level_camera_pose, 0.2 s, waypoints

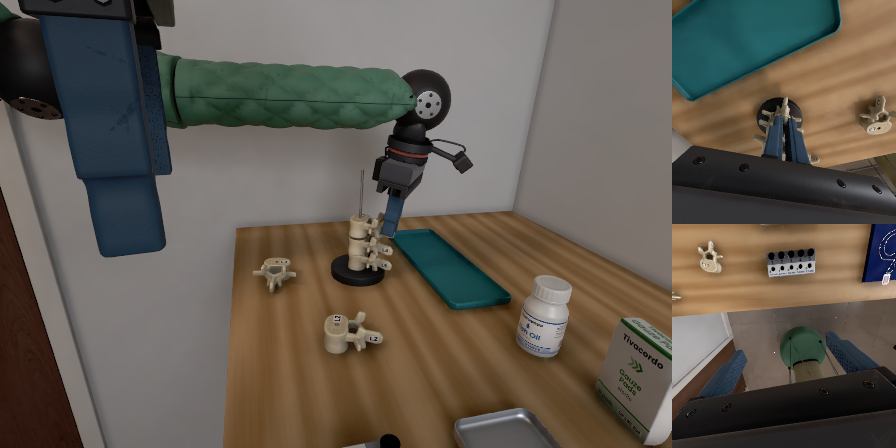R -94 48 179, 0 100 0, 36 0 -93, 110. L 97 236 589, -13 99 6, -40 0 -91, 6. Camera 337, 1 37 93, 100 -2 0
R477512295500600500536500407110 L524559397487599506460500409006

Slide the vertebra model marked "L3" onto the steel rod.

L524560397487599506460500409000
